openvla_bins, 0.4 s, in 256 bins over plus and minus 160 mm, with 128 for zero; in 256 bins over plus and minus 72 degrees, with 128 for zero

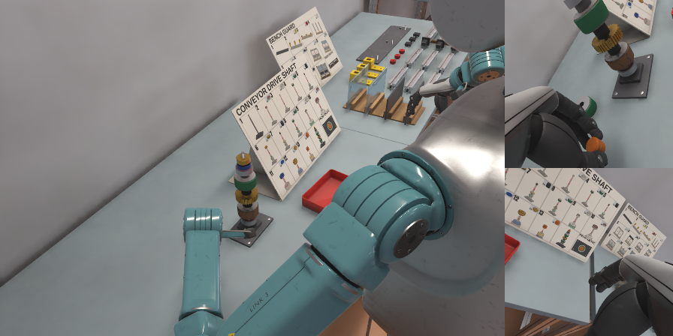R 468 -127 1147, 6 79 61, -54 -49 69, 96, tips 15 -12 123, 21 106 124, 4 106 125. L -90 194 982, 7 78 62, 28 58 -77, 12, tips 15 -32 124, 24 -59 126, 6 -59 125. Base. Camera 844, -6 -79 -61

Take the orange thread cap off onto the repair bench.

128 128 128 128 128 128 255 128 128 128 128 128 128 128 128 128 129 172 155 128 128 128 0 127 131 129 129 126 129 128 127 128 128 128 128
